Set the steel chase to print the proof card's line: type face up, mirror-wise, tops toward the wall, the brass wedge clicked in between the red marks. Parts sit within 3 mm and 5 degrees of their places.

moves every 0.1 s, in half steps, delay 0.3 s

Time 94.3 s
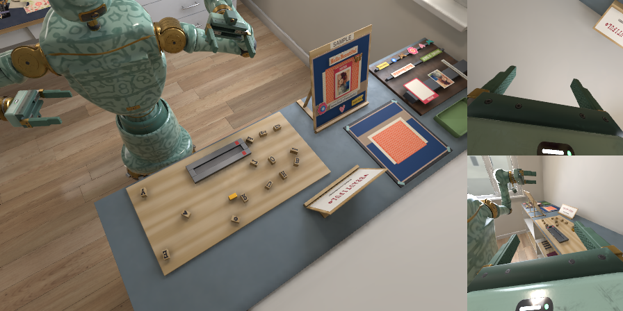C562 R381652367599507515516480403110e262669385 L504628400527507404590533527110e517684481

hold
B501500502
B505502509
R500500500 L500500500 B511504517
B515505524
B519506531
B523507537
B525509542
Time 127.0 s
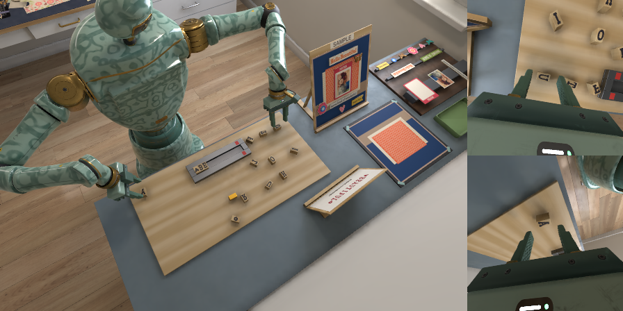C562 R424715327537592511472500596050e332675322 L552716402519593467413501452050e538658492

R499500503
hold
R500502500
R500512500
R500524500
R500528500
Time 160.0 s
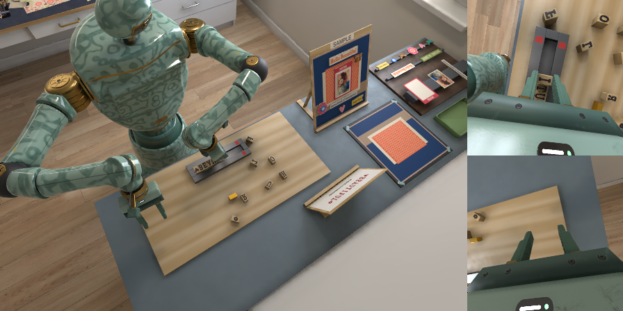C562 R447699295523589462414500449050e362656311 L495716367537590522552500414029e521652409

L497512499
L496512497
L494512497
L494506497
L495504498
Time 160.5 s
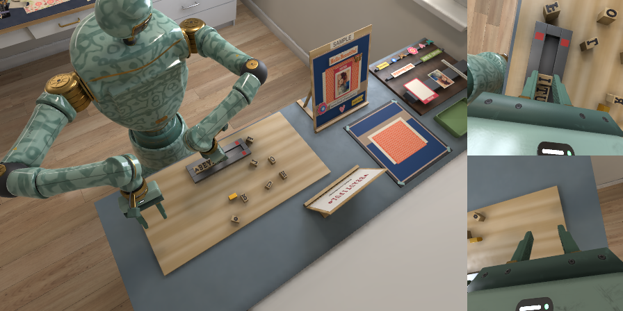C562 R447699295523589462414500449050e362656311 L495721366537590523552500414029e521655409

L498504501
hold
hold
L501502502500500500515
hold
hold
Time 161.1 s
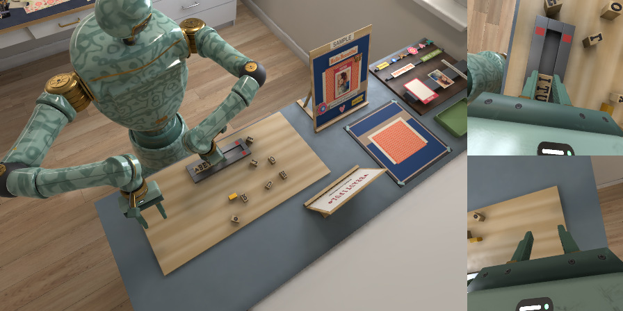C562 R447699295523589462414500449050e362656311 L494722366537590522552500414029e520656408

L498498501
L498488501500500500497
L498470501
L502454503497498504500
L507440508492492511500
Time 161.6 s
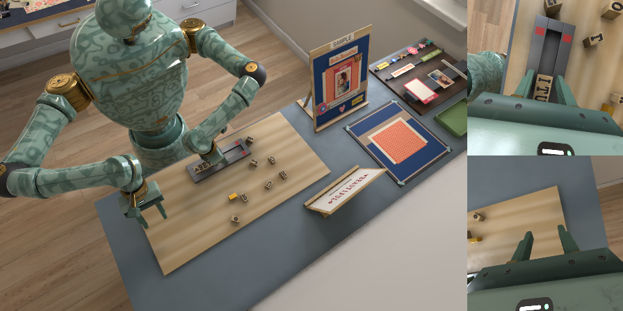C562 R447699295523589462414500449050e362656311 L494722366537590522552500414042e520656408

L516442516488488516500e540488547
L527458524484484520500
L537474530483482523500
L542484534481480524500
L544490535480480522500
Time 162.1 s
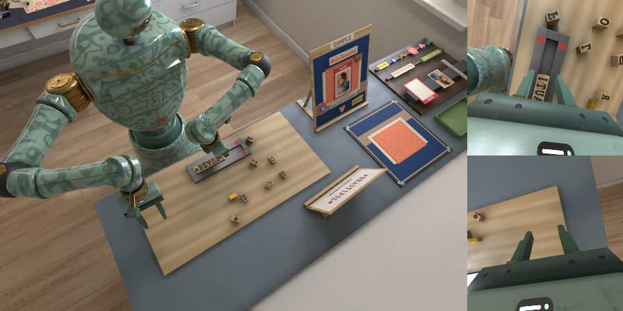C562 R447699295523589462414501449050e362656311 L497709368528594518557499418041e528651418

L545496537480480522500
L547500536479482521500
L546502534479482521500
L546504534478482519500
L546506534477480517500
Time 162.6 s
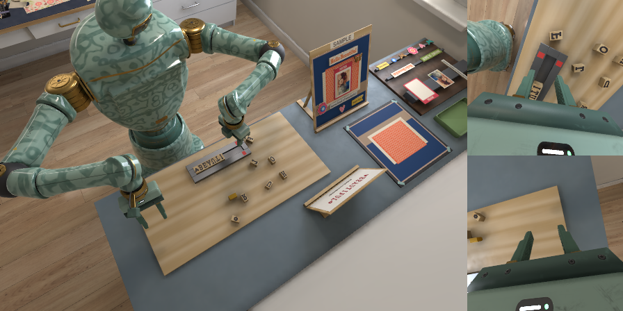C562 R447699295523589462414501449050e362656311 L509706377504600503571499430041e541659443

L538516531477482517500
L527530524477482517500
L514534513478484514500
L504528503479484512500
L499520498484488509500
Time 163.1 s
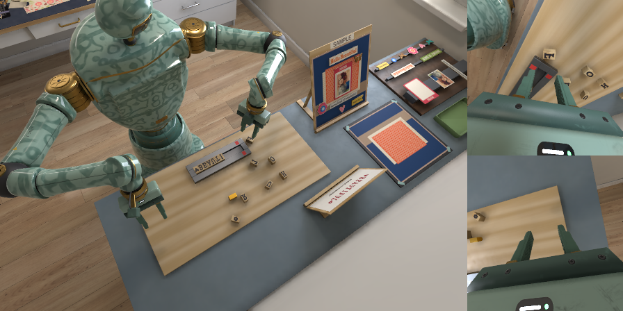C562 R447699295523589462414501449050e362656311 L520709385488597481582500443041e543669467

L498514501
L500506500
L500502500
hold
L498500501
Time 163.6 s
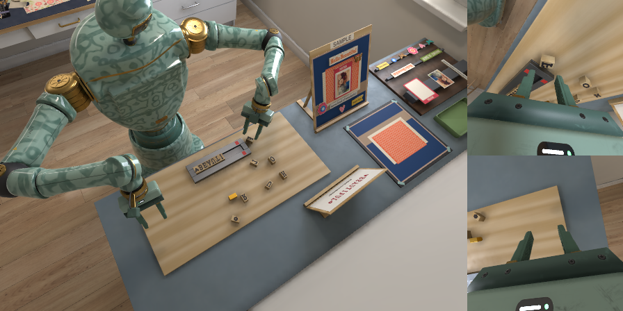C562 R447699295523589462414501449050e362656311 L521716386482593467587500452041e542673475

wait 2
L498514501499498498500
L498530501499496498500
L501532502500496500500
L501526502
L501516502
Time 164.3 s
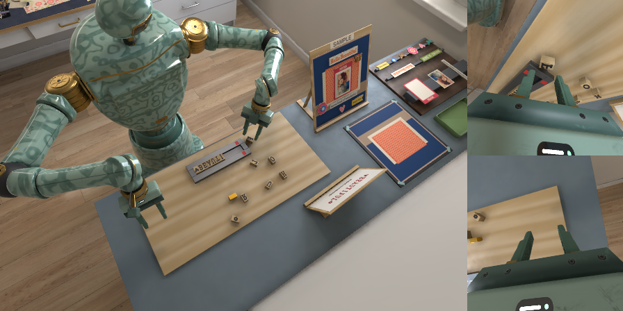C562 R447699295523589462414500449050e362656311 L521718386483593467588499452041e542675476

L498510501
hold
hold
L500498500500500500460
hold
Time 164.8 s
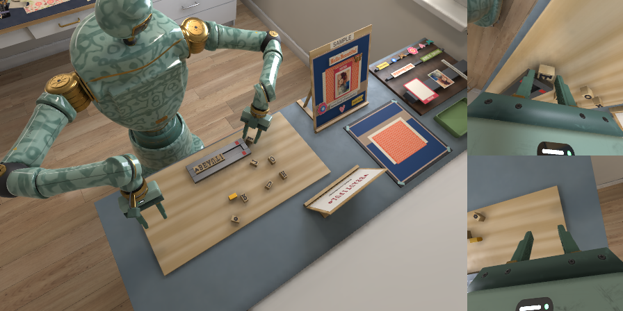C562 R447699295523589462414500449050e362656311 L521724386483593467589500454041e541676476

hold
hold
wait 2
L498480501
L498460501500498500500
L497450499500492500500
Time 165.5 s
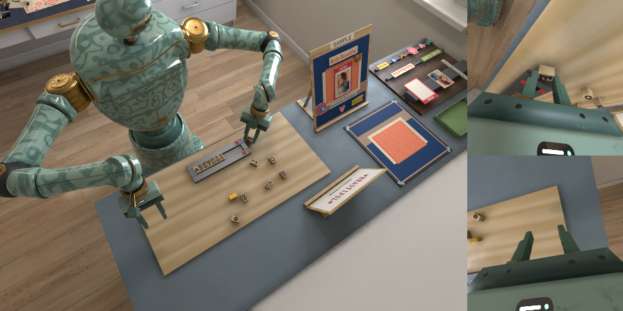C562 R447699295523589462414500449050e362656311 L521723385483593467589500454029e542676476

L498450497500482500500
L497462495500472500500
L494476494500466500500
L493482492500464500500
L493482492500464500500
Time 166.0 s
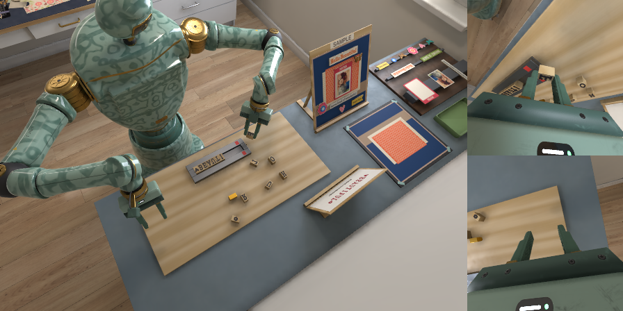C562 R447699295523589462414500449050e362656311 L521712385488593465594499466029e542673475

L492484490500464500500
L490488490501464502500
L489490488500464500500
L490490490500464500500
L488492491502464499500
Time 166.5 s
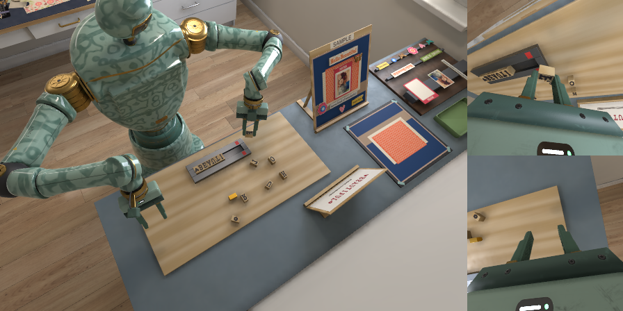C562 R447699295523589462414500449050e362656311 L519708382500593462600500500029e543672470

L487494489502464499500
L489494488500464500500
L489496488500464500500
L487496489500464500500
L487498489500464500500
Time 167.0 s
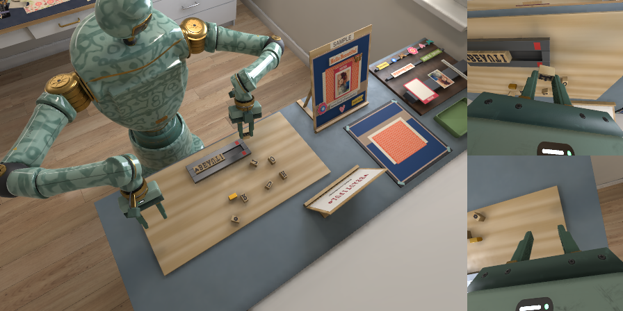C562 R447699295523589462414500449050e362656311 L516706379513593465594500534029e543672461

L487498489500462500500e496484456
L487498489502462499500e496470456
L485498490502464499500e496462459
L485496490500464500500e494460460
L485498490500464500500e492460461
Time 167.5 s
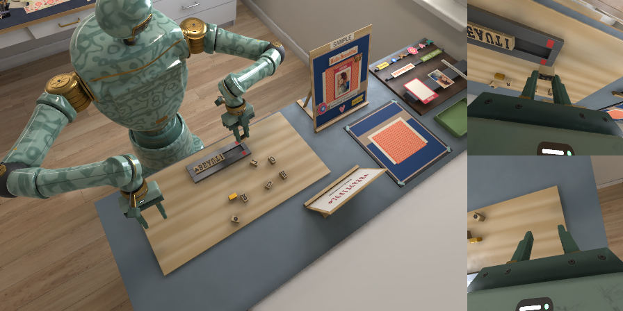C562 R447699295523589462414500449050e362656311 L513706376524593472576500565029e542668449

L485500490500464500500e490462462
L486498492500462500500e489468463
L486498492500462500500e485472460
L485500490500464500500e483474461
L483500491500464500500e481474462
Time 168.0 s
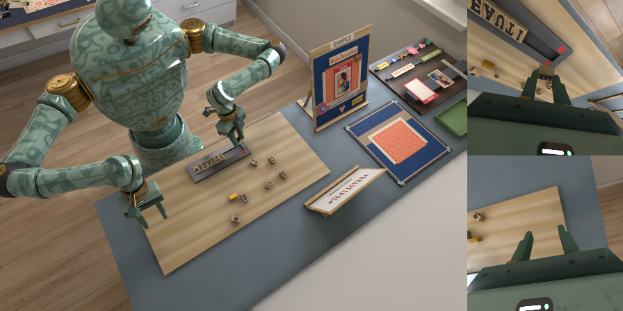C562 R447699295523589462414500449050e362656311 L509706373533593482549500587029e539658438

L483502491500464500500e479476462
L485502490499464498500
L484502493500464500500
L484504493498464501500e479490466
L484506493500462500500
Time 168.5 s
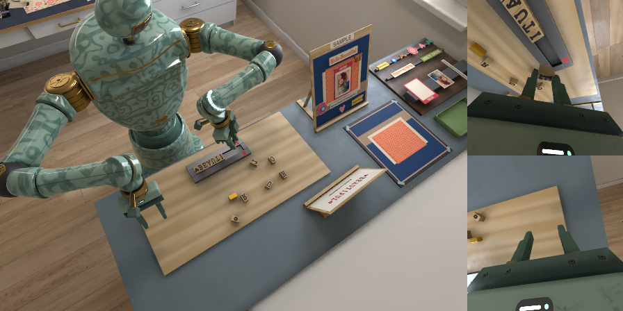C562 R447699295523589462414500449050e362656311 L505707370538592494516500599029e534652427

L483506494500464500500
L484508495500464500500e484500475
L486512496500464500500e482496476
L488514500500462500500
L490516503500464500500
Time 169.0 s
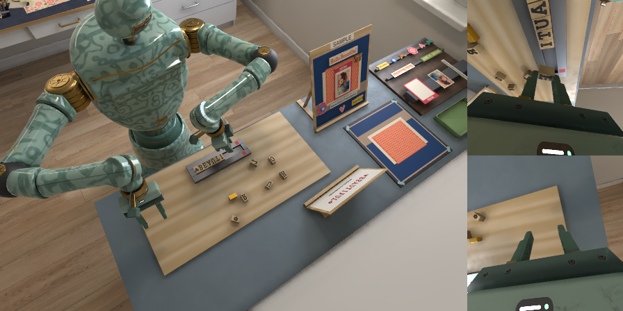C562 R447699295523589462414500449050e362656311 L501709368538592507481500598029e529651419

L493520504500466500500
L497522502500470500500
L497518504500482500500e497506495
L499508503e499494498
L500502500
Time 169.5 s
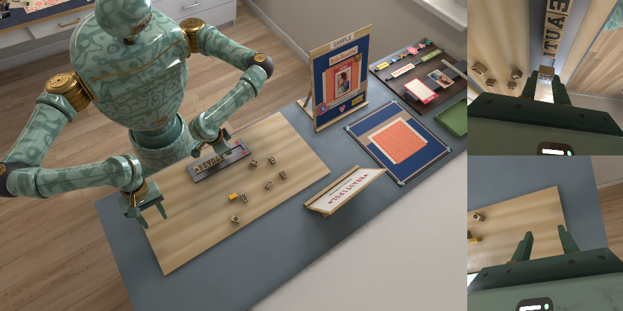C562 R447699295523589462414500449050e362656311 L499714368533592519451500587029e526655415

L500502500
hold
hold
hold
L499510503
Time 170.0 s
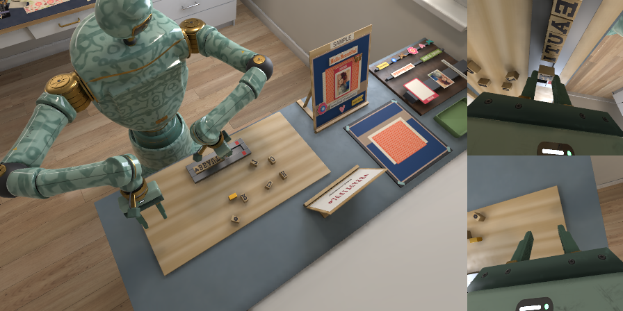C562 R447699295523589462414500449050e362656311 L499715369533592520448500586029e526654414

L502520503
L502520503
L499516503
L497514499
L496512497
L494512497
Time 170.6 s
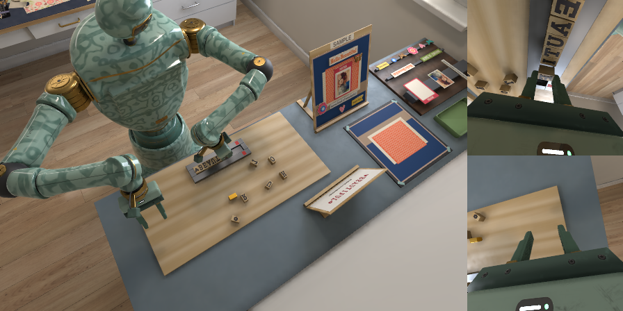C562 R447699295523590462414500449050e362656311 L499719369533592520448500586029e526657415

L494508497
L495504498
L498502501
L498502501
hold
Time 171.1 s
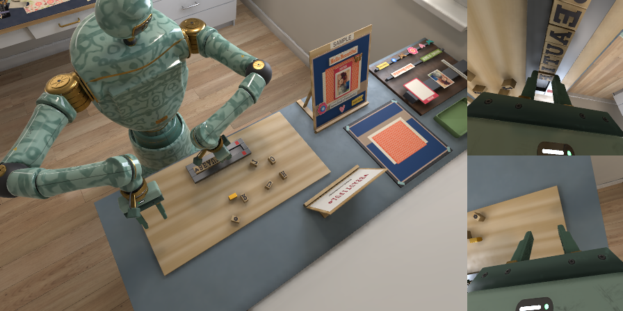C562 R447699295523589462414500449050e362656311 L498722368533592520449500586029e525659413

hold
L498498501500500500515
hold
hold
hold
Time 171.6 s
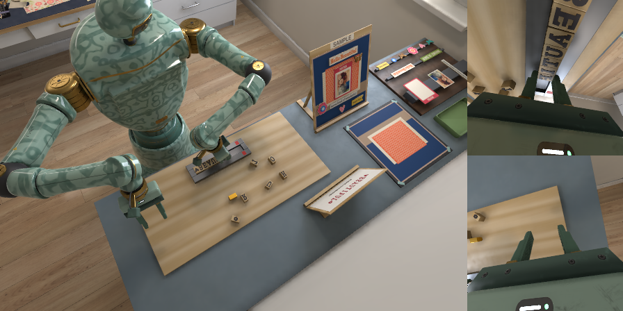C562 R447699295523589462414500449050e362656311 L498723368533592520449500586031e525659413

L501496502500500500506
L501480502
L500462500
L506444494500510500500
L518434488500520500500
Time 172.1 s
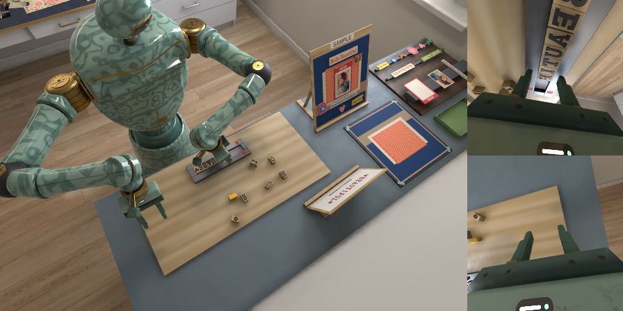C562 R447699295523589462414500449050e362656311 L498722368533592520449500586050e525658413

L536444478499528498500
L549462468501534497500
L556478464501536497500
L558486461501538497500
L560492460500536496500
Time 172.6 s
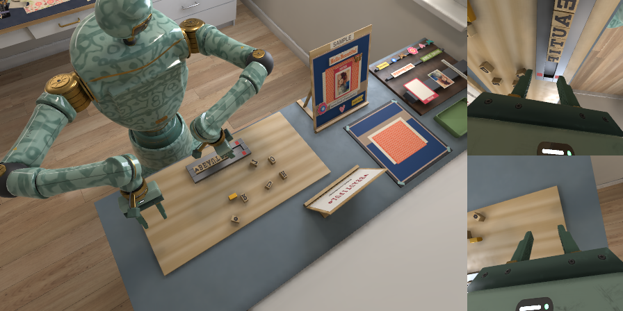C562 R447699295523589462414501449050e362656311 L504708364537592514463500593050e526647416

L560494460498536497500
L560498460498536497500
L560500460498536497500
L560500460498536497500
L558502461498536497500
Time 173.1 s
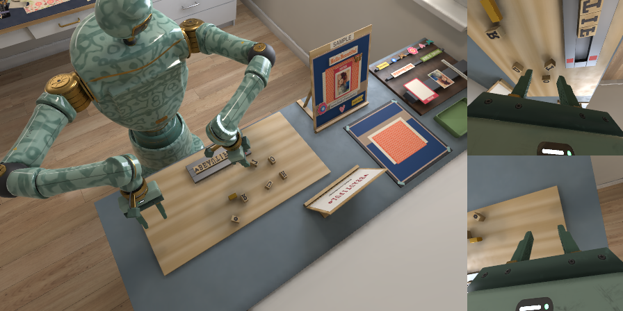C562 R447699295523589462414500449050e362656311 L519705353541591502497499600050e527646418

L557506459498536497500
L553512459498536497500
L538526465498534497500
L522538474498532497500
L509536483498532497500
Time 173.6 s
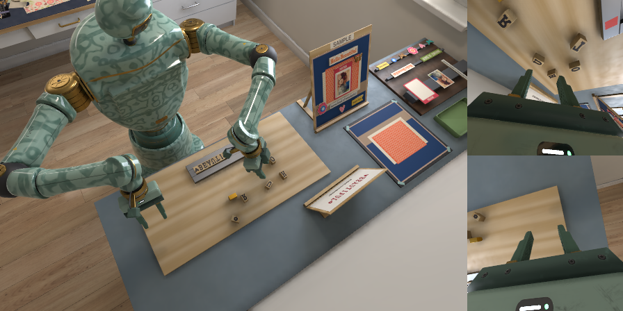C562 R447699295523589462414500449050e362656311 L535707341541590488531499595050e529650419

L502528492496530497500
L499518498497518499500
L498510501
L498504501
hold
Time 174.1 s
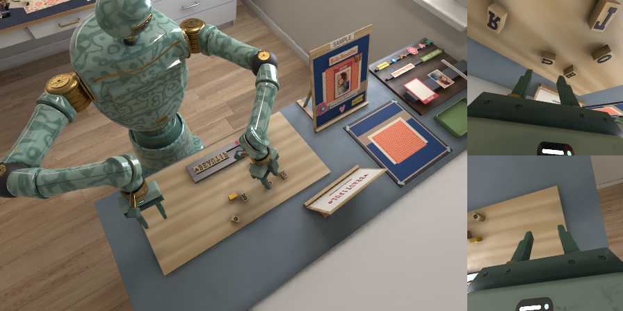C562 R447699295523589462414500449050e362656311 L540715336538589475557499582050e531656421

hold
hold
L498514501
L498530501
L498532501
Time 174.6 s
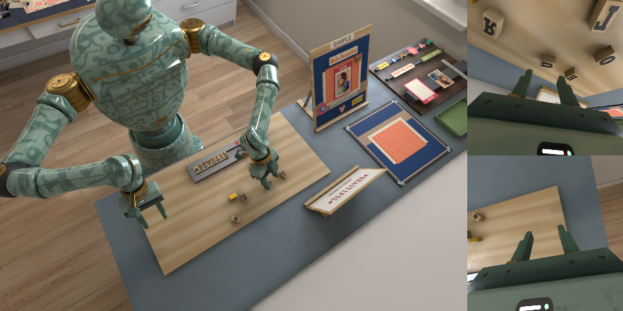C562 R447699295523589462414500449050e362656311 L540716336537589475557499582050e531656421

L499524503
L499516503
L500510500
L500504500
hold
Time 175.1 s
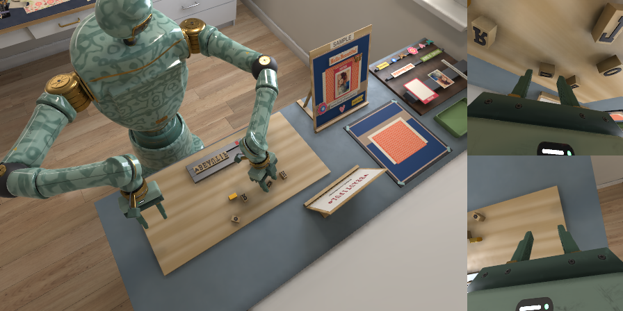C562 R447699295523589462414500449050e362656311 L539723336537589475557499582050e531660421

L499498503500502500460
L498498501500502500460
L500498500500500500460
hold
hold
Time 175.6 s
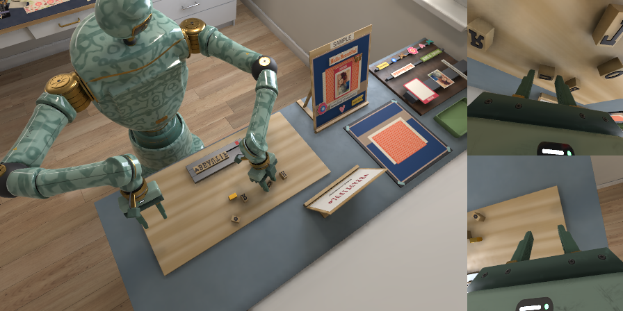C562 R447699295523589462414500449050e362656311 L539724336537589474558499582029e531661421

hold
L498480501
L497458502500498500500
L493440508500490500500
L485432515500482500500
L473442526500474500500
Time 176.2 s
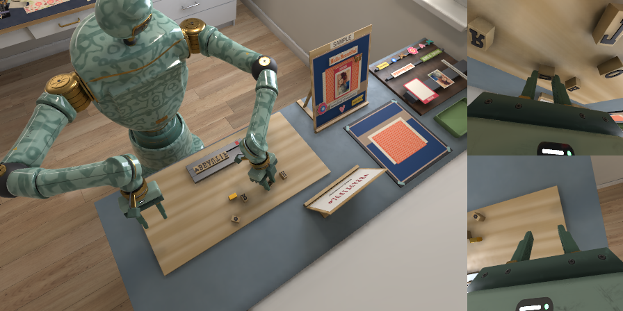C562 R447699295523590462414500449050e362656311 L539721336537589475557499582029e531658421

L463460537500466500500
L457474542501464502500
L452484545503464501500
L450492546503462501500
L449498549501462502500
